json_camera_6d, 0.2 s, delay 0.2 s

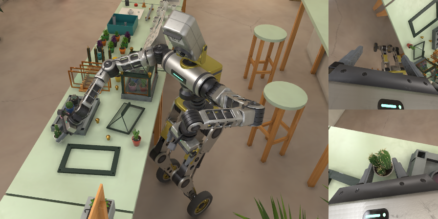R -583 147 1739, -70 68 23, -38 -62 69, 50. L 55 160 1240, -19 59 79, -58 -71 40, 110. Base. Camera 1315, 4 -75 -66
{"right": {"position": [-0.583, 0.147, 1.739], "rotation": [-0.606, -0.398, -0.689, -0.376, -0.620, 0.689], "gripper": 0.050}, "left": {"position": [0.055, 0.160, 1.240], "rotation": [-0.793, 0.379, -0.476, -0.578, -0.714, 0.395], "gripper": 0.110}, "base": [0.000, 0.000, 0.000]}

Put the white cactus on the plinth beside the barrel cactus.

{"right": {"position": [-0.583, 0.142, 1.735], "rotation": [-0.605, -0.399, -0.689, -0.376, -0.620, 0.689], "gripper": 0.040}, "left": {"position": [0.055, 0.160, 1.240], "rotation": [-0.793, 0.379, -0.476, -0.578, -0.714, 0.395], "gripper": 0.110}, "base": [0.000, 0.000, 0.000]}
